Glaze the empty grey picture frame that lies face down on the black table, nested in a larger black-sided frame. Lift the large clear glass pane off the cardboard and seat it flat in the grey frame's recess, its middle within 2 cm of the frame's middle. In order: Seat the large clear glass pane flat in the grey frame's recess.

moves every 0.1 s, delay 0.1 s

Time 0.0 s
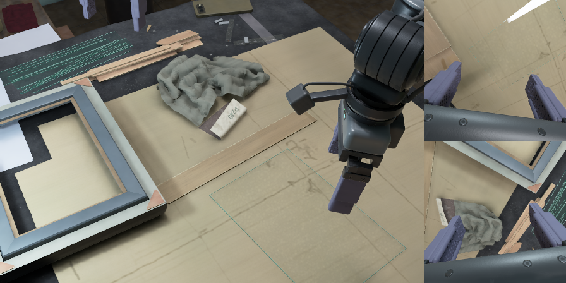C546 R455641465498600496408499539094e532582515 L543644370489599502516500599094e615599429

hold
B500505500
B500518500
B500534500
B500546500
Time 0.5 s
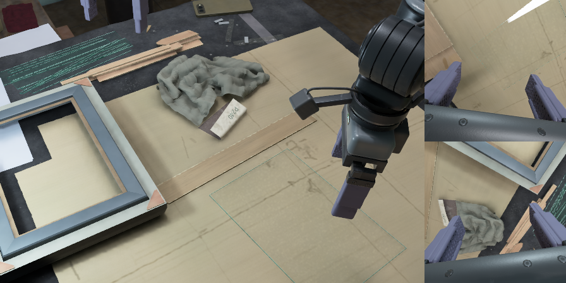C546 R456641461497600496408499539094e534582512 L544644367489599502516499599094e617600426

B500550500
B500547500
B500537500
B500521500
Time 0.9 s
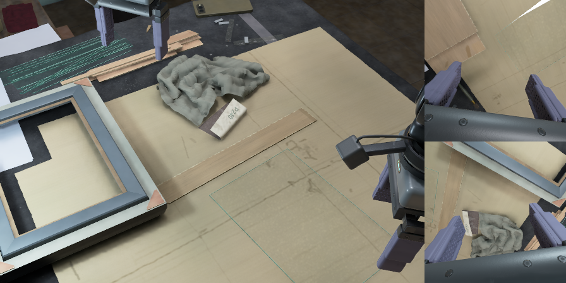C546 R467641441498600496408499539094e543582494 L555643347489599502516500599094e626600408

hold
hold
hold
hold
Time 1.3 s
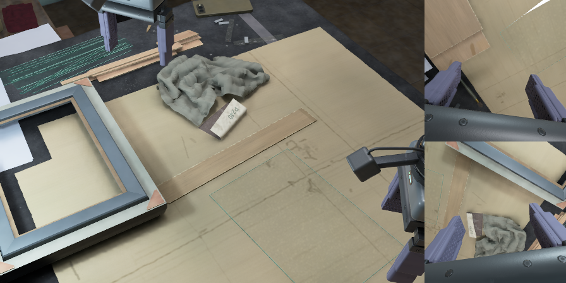C546 R468641439497600496408499539094e546582489 L556644345489599502516499599094e629599403

hold
hold
R505500498499501501500 L500500503500498501500
R511499494497503501500 L499499506500495503500
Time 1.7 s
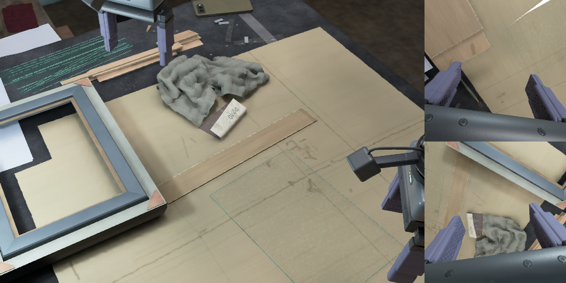C546 R468641439497600496408499539094e546582489 L556644345489599502515500599094e629599403

R522500489495506502500 L499498511500491505500
R530499485493509504500 L498497515499487507500
R534499483493510505500 L499497518499485507500
R534499483493509505500 L499497518499485507500
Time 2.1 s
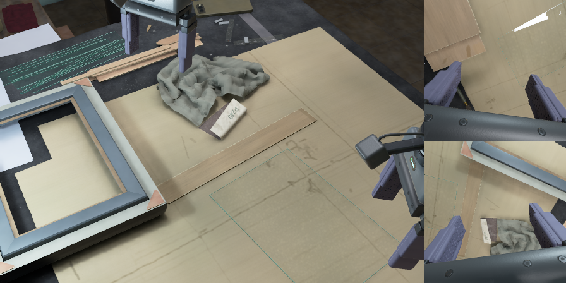C546 R479641434492599488413499549094e555588491 L555642350480598499499501600094e631601409

R533499482492509505500 L497497517499485508500
R534499483492510504500 L497497517499485508500
R533499484492510504500 L498497518499485508500
R533498483492509504500 L498497517499485508500
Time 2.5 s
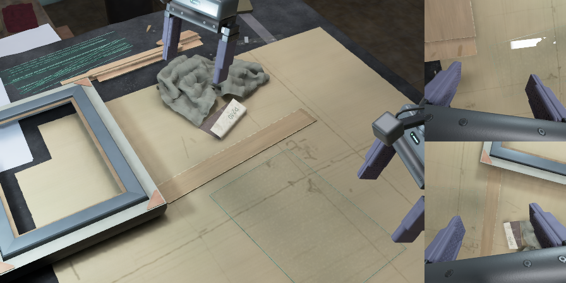C546 R494640426483596478421500561094e570595494 L554641358470595492476501597094e637601418

R533498483493509504500 L498497517499485508500
R533498483493509505500 L498496517499485508500
R533498483492509505500 L499496517500485508500e515498516
R532499484492509504500 L499497516500486507500e517498512
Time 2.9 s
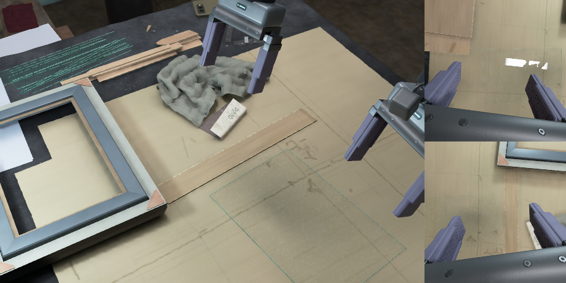C546 R508639419472591470430502572094e582599499 L553639365461591482454498589094e643601427

R528499486494508503500 L499498514499488506500e514498509
R521498489495507503500 L499498511499490505500e509498508
R512499494497504502500e510500500 L499498507500494503500e506500503
R506500497499501501500 L500499503500498501500e505501498
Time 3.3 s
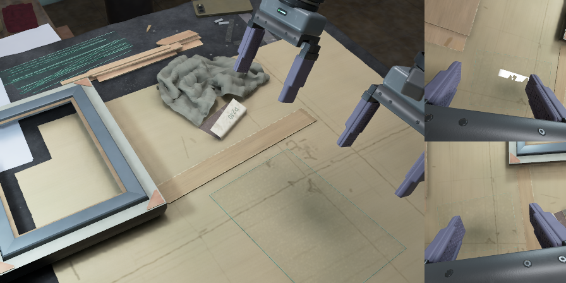C546 R520638414464587466439506579094e590600502 L553638371457587475440494580094e649600432

L499500500e503501497
L499500500500500500500
hold
hold
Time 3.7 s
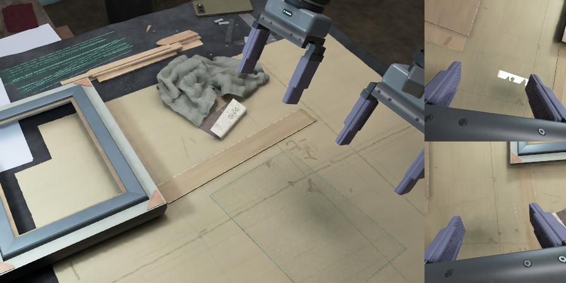C546 R520638414464587465439506579094e591600501 L553638371457587474439494579094e650600431

hold
R500503500e501503499 L500503500e500503501
R500508500e501508499 L500508500e501508501
R500514500e500514500 L501514500e501514500
R500518500e500518500 L501519499e500518501
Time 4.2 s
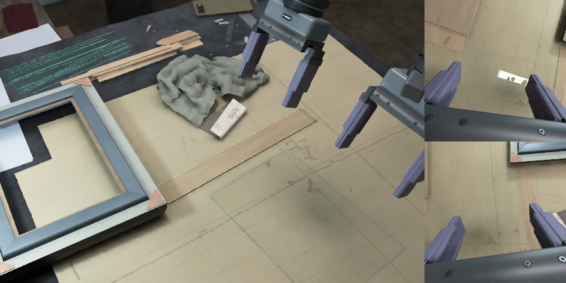C546 R520641413464587465439506579094e592601501 L553641371457587474439494579094e650602431

R500523500e502520500 L500523500e499519504
R500526500e504520499 L500526500e499519506
R500523500e503520499 L500523500e500519504
R500520500e501520500 L500519500e500520501
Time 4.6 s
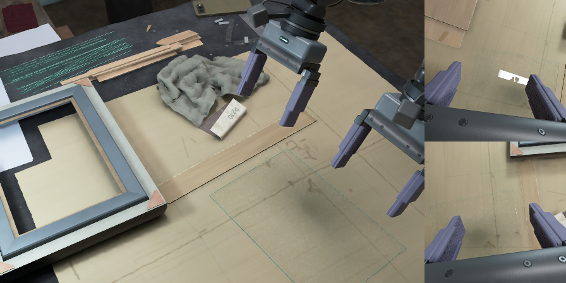C546 R520651413464587465439506579094e593609501 L553652371457587474439494579094e650610432

R500519500e500520501 L499519500e500520500
R500519500e499520501 L499519500e501520499
R500520500e500520500 L500519500e501520500
R500519500e500520500 L500518500e501520500
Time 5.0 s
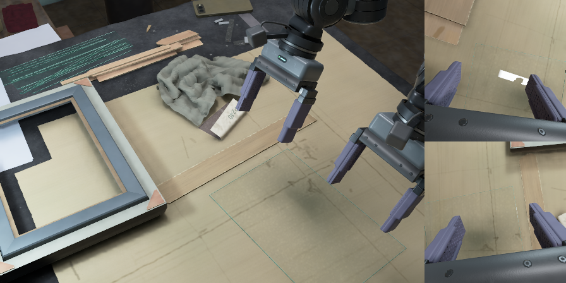C546 R520660413464587465439506579094e593618501 L553660371457587474439494579094e650618433

R500519500e500520500 L500520500e500520501
R500520500e500520500 L500521500e500520501
R500519500e500520501 L500519500e501520499
R500519500e500520501 L500518500e501520499
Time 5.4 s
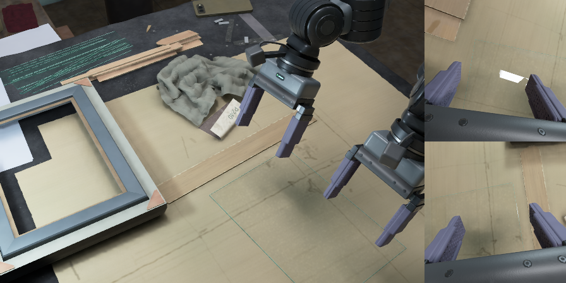C546 R520669413464587465439506579094e593627501 L553669371457587474439494579094e649627433

R500519500e500520500 L500518499e500520500
R500519500e500520500 L500519500e500520500
R500520500e501520500 L500520500e501520501
R500520500e500520500 L500520500e501520500
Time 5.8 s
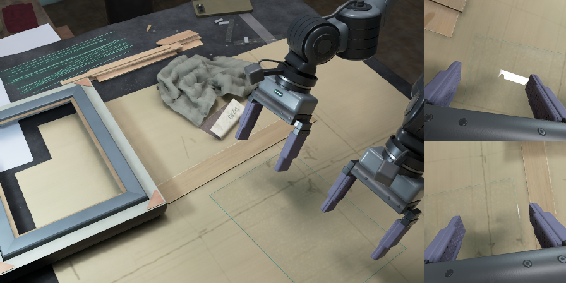C546 R520677413464586465439506579094e593636501 L553677371457587474439494579094e650636433

R500519500e500520501 L500520500e501520500
R500516500e498520501 L500517500e501520497
R500512500e496519502 L500511500e502520494
R500506500e497511501 L500505500e501512495
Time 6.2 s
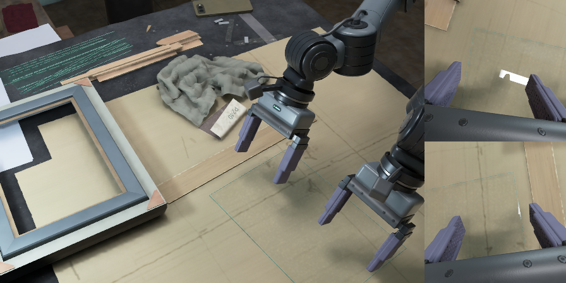C546 R520685413464587465439506579094e592645501 L553685371457587474439494579094e650645432

Re499503500 Le501503499
hold
hold
hold
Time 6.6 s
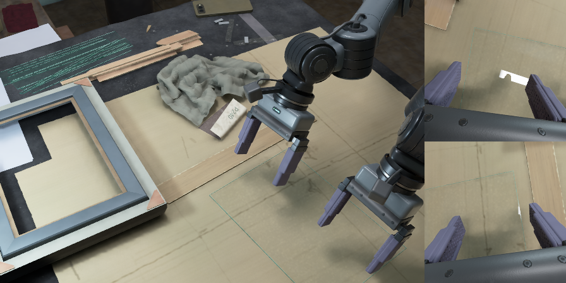C546 R520686413464587465439506579094e591647501 L553686371457587474439494579094e650648431

R500502500 L500503500
R501511500500501500500e504501503 L501512498e502499506
R502521500e505502506 L502520498e506498507
R503523501e506501505 L503521499e507499504
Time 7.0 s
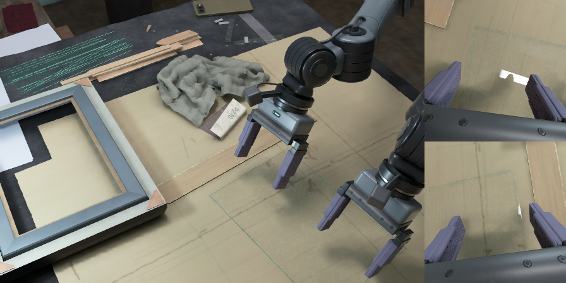C546 R520689413463586466440506580094e592647502 L553689371457587474439494579094e650648432

R503518500499501500500e504501505 L502519500e507500501
R501513499 L501514499e505500501
R500509500 L500509499e502499502
R500506500 L499506500e500499503
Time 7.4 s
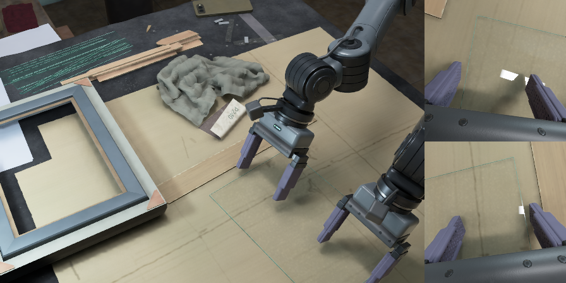C546 R521697413463586466440506580094e593648503 L554697371457587474439494579094e653647432

R501505499 L499505501
R502505497 L497505503500501500500
R504505495 L496505506
R506504493e500501498 L494504508
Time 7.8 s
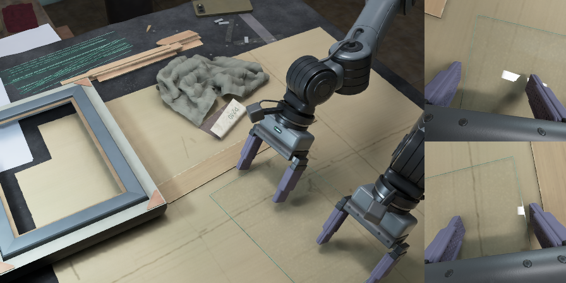C546 R521697413462586467441505581094e593648503 L554697371458586472439496579094e653647432

R507504492e499501500 L494504509
hold
R504503496498498498500 L495504507503501502500
hold
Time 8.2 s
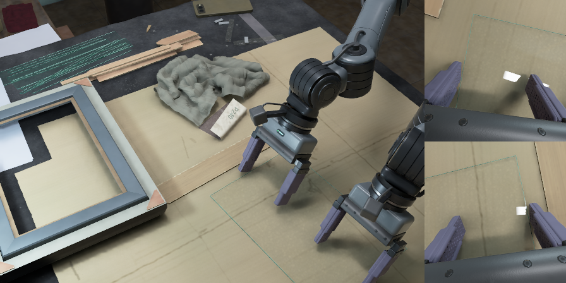C546 R522697412461586468441504581094e591648504 L553697371459586471439497579094e653648430

R504503496
L495503507
R504499495 L495499507
R504493495e509499494 L495494507
R503482495 L494482507e492498511
R503471495e499498495 L493470505e491499503
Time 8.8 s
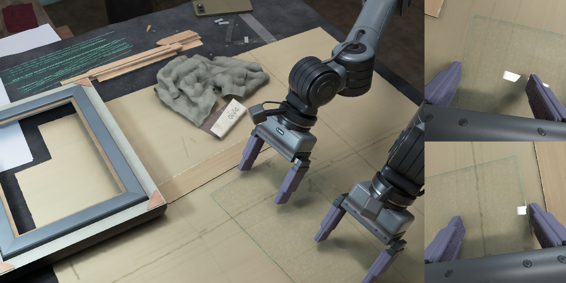C546 R522696412462587467441504581094e591648503 L553696372459587472439496579094e653648430

R499460495498500499500e493497491 L488460505502502502500e488502487
R496453495498501499500e484495485 L484453504502503501500e484505465
R490451494498501499500e472493483 L477451504502504501500e479505436
R483453494498501499500e459491485 L470453504502504501500
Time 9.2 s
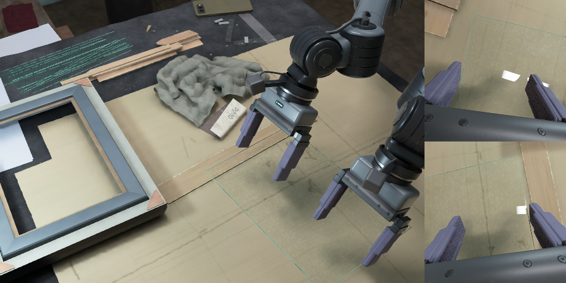C546 R520679413461586468443504582094e586647501 L549679371458586473440496580094e649649421

R475459494498501499500e457488487 L463460504502504501500
R468466494498501498500e464487487 L457467505502504501500
R462476497499502498500e479488483 L452476508
R459483497499502499500 L449483507502503501500
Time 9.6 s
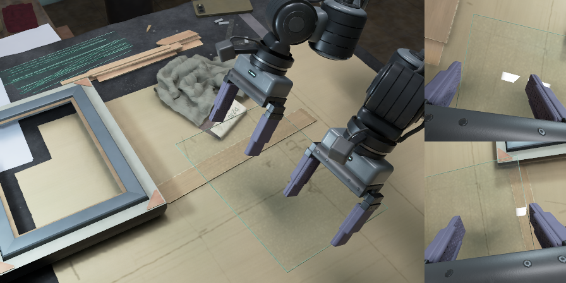C546 R506664413460586469445505584094e567643496 L534664370456586474444496583094e636646389

R458488495 L447488506502504501500
R457492495498501499500 L446492505502504501500
R456496495498502499500e496488477 L445495505
R456497495498502499500e491487481 L446497505502503502500
